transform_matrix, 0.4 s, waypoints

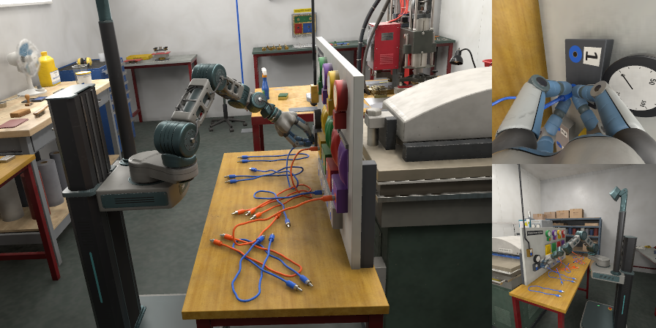R 640 276 942, 78 1 -63, 45 -70 56, 7, tips 0 -18 155, 8 0 157, 0 8 157, -21 0 156. Base. Camera 521 -1462 1522, -8 93 -36, 100 5 -7
matrix: 0.434 0.454 0.778 0.640 0.717 -0.697 0.006 0.276 0.545 0.556 -0.628 0.942; gripper: 0.007; thumb: 0.000 -0.018 0.155; index: 0.008 0.000 0.157; middle: 0.000 0.008 0.157; ring: -0.021 0.000 0.156
base: 0.000 0.000 0.000

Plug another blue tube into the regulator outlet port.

matrix: 0.427 0.443 0.788 0.634 0.711 -0.704 0.011 0.276 0.559 0.556 -0.615 0.942; gripper: 0.000; thumb: 0.000 0.004 0.142; index: -0.029 0.000 0.126; middle: 0.000 -0.029 0.126; ring: 0.017 0.000 0.131
base: 0.001 0.000 -0.001
